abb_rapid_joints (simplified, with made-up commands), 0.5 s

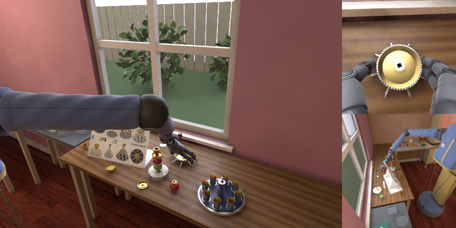R joints 83 51 -121 83 -26 -22 -146, 940 -496 36, 56 -7 -82, -13 -99 0, 121, tips 0 -72 177, 15 72 178, -15 71 178. Torso joints 868. Base. Camera -63 -1069 898, 75 49 -44, 53 -85 -4
MoveAbsJ [83.5,51.4,-120.6,83.4,-26.1,-22.3,-145.6], v10, fine, tool0;
g_MoveTo 121.3;
Set_thumb [0.0,-72.4,176.8];
Set_index [15.2,71.6,178.1];
Set_middle [-15.2,71.2,178.3];
Set_torso [868.2];
Set_base [0.0,0.0,0.0];

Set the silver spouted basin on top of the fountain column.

MoveAbsJ [83.2,51.3,-120.6,83.3,-25.9,-22.3,-145.6], v10, fine, tool0;
g_MoveTo 104.5;
Set_thumb [0.0,-61.4,176.9];
Set_index [15.2,61.6,178.1];
Set_middle [-15.2,61.5,178.2];
